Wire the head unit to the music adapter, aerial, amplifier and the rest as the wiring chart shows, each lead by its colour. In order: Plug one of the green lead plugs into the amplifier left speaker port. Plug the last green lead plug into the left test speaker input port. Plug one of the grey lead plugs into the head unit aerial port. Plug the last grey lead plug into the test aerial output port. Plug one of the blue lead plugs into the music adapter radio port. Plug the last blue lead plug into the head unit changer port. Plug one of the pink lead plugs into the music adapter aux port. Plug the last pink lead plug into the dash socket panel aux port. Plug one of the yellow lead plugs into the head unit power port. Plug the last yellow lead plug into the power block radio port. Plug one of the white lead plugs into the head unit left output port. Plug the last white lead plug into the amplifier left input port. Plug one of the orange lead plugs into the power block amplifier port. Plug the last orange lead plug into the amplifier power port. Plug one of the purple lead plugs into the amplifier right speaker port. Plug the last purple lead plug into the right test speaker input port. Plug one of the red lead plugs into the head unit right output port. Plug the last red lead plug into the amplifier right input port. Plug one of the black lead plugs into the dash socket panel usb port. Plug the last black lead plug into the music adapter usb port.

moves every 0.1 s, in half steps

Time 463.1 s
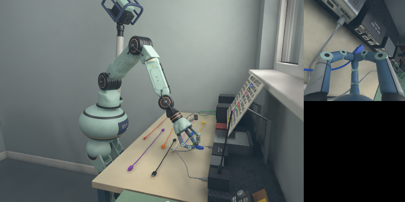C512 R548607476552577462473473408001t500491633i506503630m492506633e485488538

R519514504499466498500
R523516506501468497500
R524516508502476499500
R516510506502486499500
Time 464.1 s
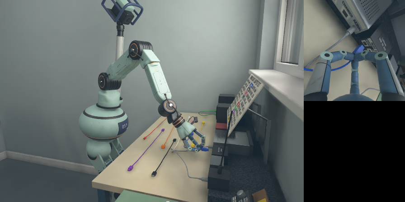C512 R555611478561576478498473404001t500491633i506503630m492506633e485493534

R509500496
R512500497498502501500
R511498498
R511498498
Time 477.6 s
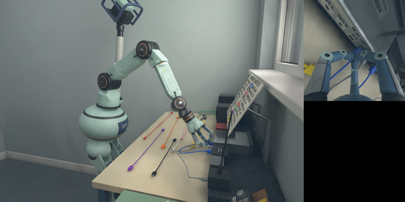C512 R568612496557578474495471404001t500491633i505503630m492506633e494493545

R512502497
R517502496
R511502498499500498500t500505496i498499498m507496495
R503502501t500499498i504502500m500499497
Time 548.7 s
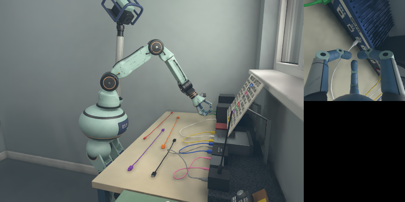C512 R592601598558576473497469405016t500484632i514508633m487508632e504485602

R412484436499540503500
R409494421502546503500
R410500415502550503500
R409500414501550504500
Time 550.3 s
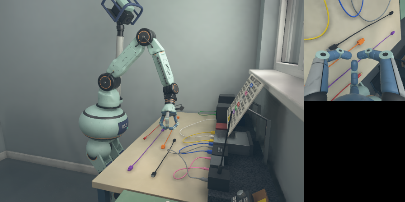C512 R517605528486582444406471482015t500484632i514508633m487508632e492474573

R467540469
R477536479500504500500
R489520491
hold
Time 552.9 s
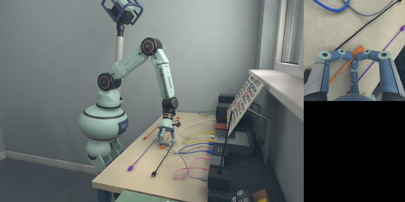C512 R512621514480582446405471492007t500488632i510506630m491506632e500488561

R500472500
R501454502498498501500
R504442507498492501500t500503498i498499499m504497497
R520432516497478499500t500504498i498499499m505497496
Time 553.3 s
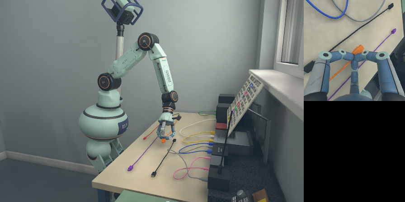C512 R512612514481581445405471489003t500489631i507504629m492505632e495481563

R535430524497464499500
R557450539497452499500
R573474552497446499500t500504498i498498499m505496496
R580488555496444498500
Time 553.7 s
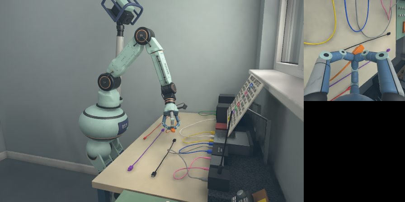C512 R524601523502580440414471458002t500490632i506504629m492506632e490472572

R578496552498444497500t500505497i497498498m506495495
R575500551498444497500i496498498m508494495
R574500550499446496500t500506496i495497497m508494494
R576502550499444496500
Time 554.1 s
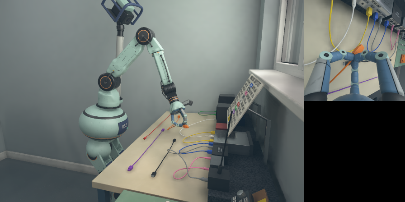C512 R542601534528579445438471427001t500490632i506503629m492506632e491472576

R575502548499444496500
R576506550499444496500m508494494
R578510549499444496500
R577516540501448494500
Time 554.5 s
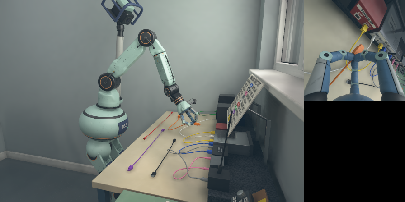C512 R562603547552577464477472407001t500490632i506503629m492506632e494474577

R572522529502456496500
R564528510501464497500
R557530496501474497500
R546526489502486499500
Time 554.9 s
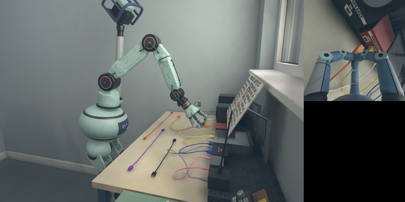C512 R574608550560576477498472404001t500490632i506503629m492506632e500482574

R533520488
R518510491501498497500t500505497i496498498m507494495
Rt500504498i497499499m506495496
R500500500
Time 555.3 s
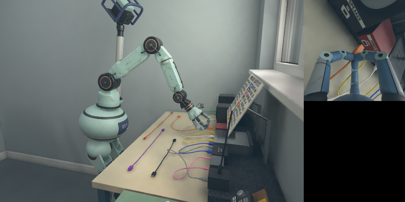C512 R579610548561576479501473404001t500490632i506503630m492506633e502485572

Rt500505497
hold
hold
R502500499500502500500
R506500498501504502500
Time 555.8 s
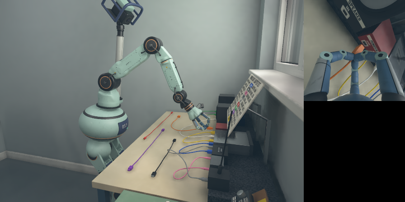C512 R579610549561576478500473404001t500491632i506503630m492506633e502486572

R511500498499506503500
R512500497498506501500
R511500498498506501500
R511502498499506503500
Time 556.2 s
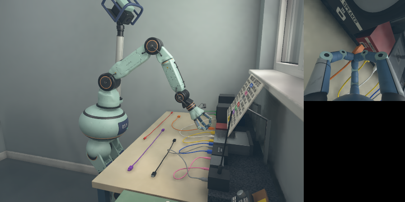C512 R582610548559577475496472404001t500491632i506503630m492506633e503486573

R509504496
R504506495
R501506494
R503506493
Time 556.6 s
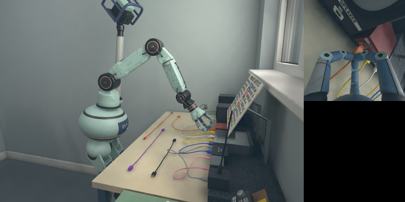C512 R583612547558577474495472404001t500491632i506503630m492506633e504488573

R504506495
R502504496
R501504497
R502504496
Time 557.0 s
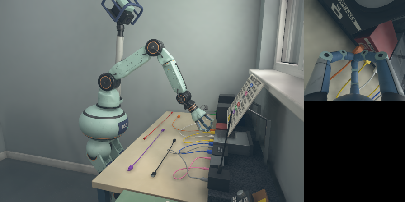C512 R583613546558577475495472404001t500491632i506503630m492506633e505489573

R504504495
R508502494
R512498497t500506496i496498498m507494494
R515496497t500507496i495497497m509494493
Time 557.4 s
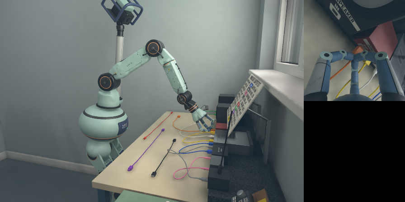C512 R584613546558577475495472404001t500490632i505503630m492505633e505490572

R517498496
R517500493
R519500492
R522500490
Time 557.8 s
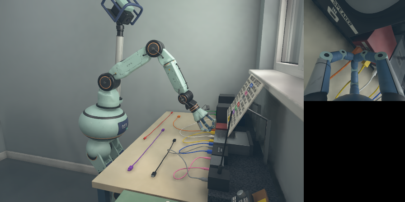C512 R586613545558578475495472404001t500490632i505503629m492505633e505490572

R521502491
R525500491
R504502499500500500500
hold
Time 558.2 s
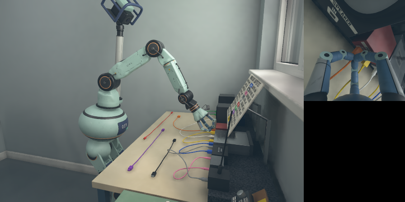C512 R586612545558577475495472404001t500491632i505503630m492506633e505490572

hold
hold
hold
hold
R506500498499500498500
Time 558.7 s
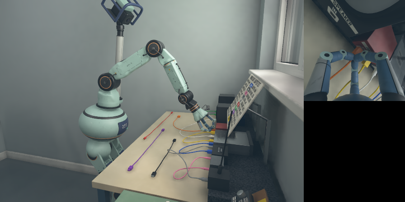C512 R586613545558578475495472404001t500491633i505503629m492506633e505490572

R512498497
R517500493i495497497
R511500495t500504497i498499499m506496495
R504500499t500498499i504502502m500499498
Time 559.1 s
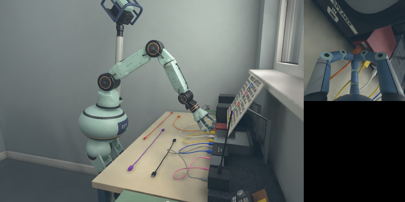C512 R586613545558577475495472404001t500491632i505503629m492506633e505490572

R502500499t500494500i508505503m495502500
R500500500i509505503m495502500
R497500502i509505504m495502501
R495496503m498501500
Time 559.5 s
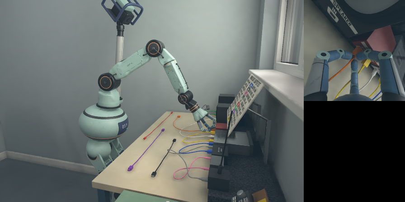C512 R586613545558577475495472404013t500485632i512507632m487507632e505490572

R491484504i503502502
R482474505
R469462511500496500500i499499500
R456452520500490500500
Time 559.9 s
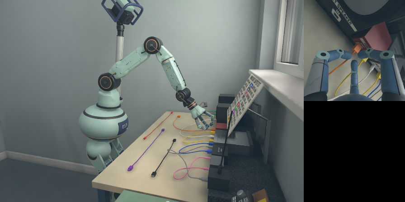C512 R582608546559577475495472404016t500485632i515509633m487508632e501484573

R453456541499478503500i498499499
R455466563499468503500
R459480587499458503500
R464492605499450503500
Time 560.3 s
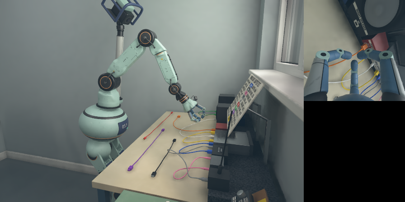C512 R571599560562577488518471406015t500484632i513508633m487508632e493474576

R467498613499444503500
R466502616498440504500
R468502615498440504500
R469502612501440504500
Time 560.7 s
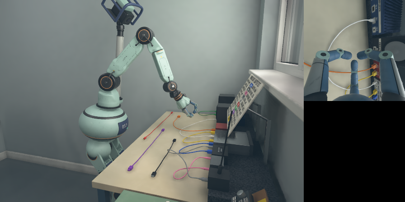C512 R564599585560579513556470423015t500484632i513508633m487508632e490470581

R468502615499438503500
R468502615499440503500
R468504615499442503500
R470510614498444501500
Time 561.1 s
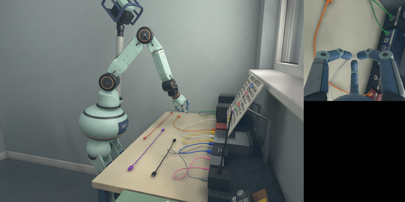C512 R556599611548580536584471455015t500484632i513508633m487508632e490470587

R471520605498448501500
R475528593498456501500
R482536577498464501500
R485542560500472500500
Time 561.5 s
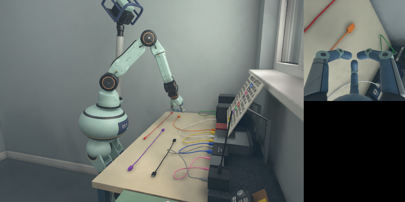C512 R550603630534581547594470483015t500484632i513508633m487508632e495474595

R488540544500484500500
R491534530500494500500
R495522518
hold
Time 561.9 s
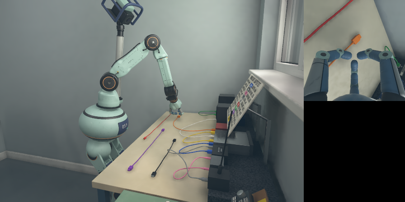C512 R548612639529581550595471493015t500484632i513508633m487508632e500480599

hold
hold
R501510516500498500500
R502522532501496502500
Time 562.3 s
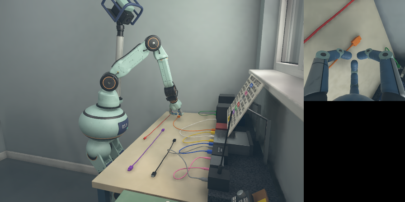C512 R548613641529581551595471494015t500484632i513508633m487508632e501480600

R504528538499496503500
R504526536498496501500
R502524525
R504522514
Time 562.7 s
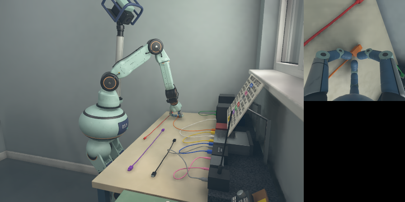C512 R548619647527582551596471496015t500484632i513508633m487508632e504486605

R502518506
R501512502t500505500i496497500m504498500
R500506500
R499504498t500505500i496497500m504498500
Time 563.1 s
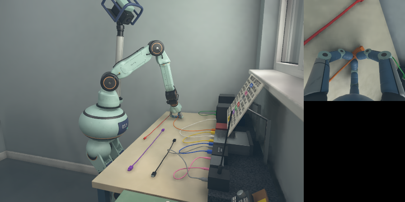C512 R549621648527582551596471496010t500487633i512507633m489506632e505488605

R502506499t500499499i500500499m504498500
R502508499t500502498i497498498m502499498
Rt500504497i494496496m504497496
Rt500504498
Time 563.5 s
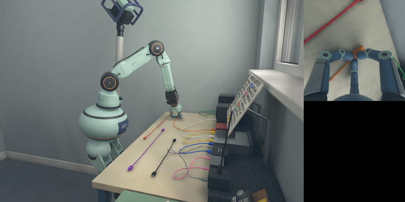C512 R549622648527582551596471496008t500489631i512506632m491505632e506488605

hold
hold
R500490500500500500500
R500472500501500497500
R501454497503502493500t500503498i496499499m504498497
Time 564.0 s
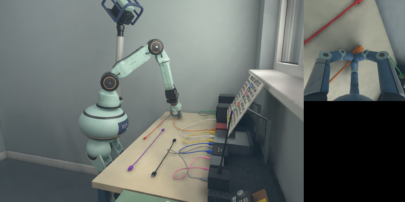C512 R549617648528581552595470495003t500490631i507504630m491506631e504486605

R504442495502508492500i497499499m504497497
R512436489503522491500
R522436483505534489500t500504498i498499499m505496497
R534452472503542491500i498499499
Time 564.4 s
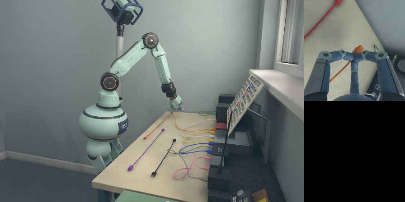C512 R553604645544577547590463476002t500490631i506503629m492506632e496476603

R543472464502544492500
R548486461500544493500t500505498i497498499m506496496
R549492462500544493500t500505497i496498498m507495495
R548496464499544496500t500506496i495497497m508494494
